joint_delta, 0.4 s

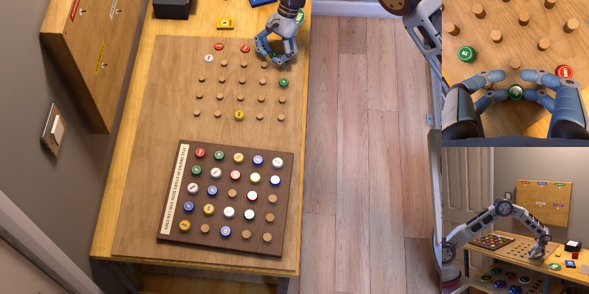R joints 41 49 80 34 61 -28, 867 -331 18, 26 42 -87, 84 -54 -1, 22, tips 18 -22 130, 18 16 129, -18 21 131, -18 -20 131. Torso joints 354. Base. Camera 821 720 1370, 11 -47 -88, -99 -11 -6

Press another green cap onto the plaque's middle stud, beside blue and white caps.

R498481503501512508482t500506496i500489495m500483492r500516492 B500500500
